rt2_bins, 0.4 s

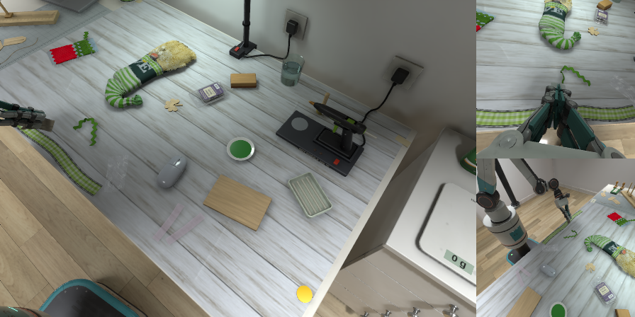R 556 258 847, 59 -23 -77, -36 -93 0, 1. Camera 405 -492 1463, 45 25 -86, 49 -87 0

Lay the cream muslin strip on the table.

0 114 115 99 128 129 106 255
